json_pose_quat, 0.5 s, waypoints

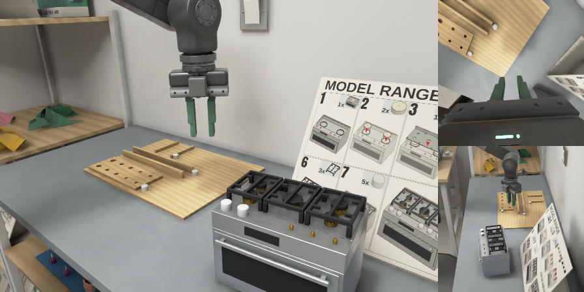R 558 -276 173, -1 0 -100, 46 -89 0, 26. Base. Camera 5 -650 393, 80 49 -36, 51 -86 -4
{"arm": {"position": [0.558, -0.276, 0.173], "rotation": [0.001, 0.972, 0.237, -0.003], "gripper": 0.026}, "base": [0.000, 0.000, 0.000]}

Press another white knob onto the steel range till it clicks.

{"arm": {"position": [0.637, -0.197, 0.126], "rotation": [0.001, 0.925, 0.380, -0.002]}}
